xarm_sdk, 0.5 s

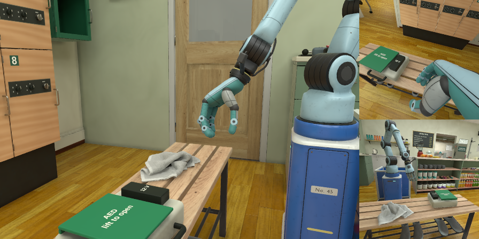R 557 278 231, -19 38 -90, 98 -2 -22, 50, tips 18 21 148, 25 90 149, 5 90 149, -15 90 145, -33 93 130. Camera 379 1090 435, 34 -92 -21, -94 -35 0
arm.set_servo_cartesian([557.2, 278.3, 230.6, -166.6, -21.8, 83.7])
arm.set_gripper_position(375)
arm.move_thumb(18.0, 21.4, 147.6)
arm.move_index(24.8, 89.6, 149.4)
arm.move_middle(4.8, 89.6, 149.1)
arm.move_ring(-14.8, 90.1, 144.8)
arm.move_little(-32.8, 92.9, 129.8)

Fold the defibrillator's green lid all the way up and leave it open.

arm.set_servo_cartesian([572.3, 390.4, 187.6, -182.1, -5.5, 87.4])
arm.set_gripper_position(371)
arm.move_middle(4.8, 89.5, 149.1)
arm.move_ring(-14.8, 89.9, 144.7)
arm.move_little(-32.7, 92.9, 129.8)
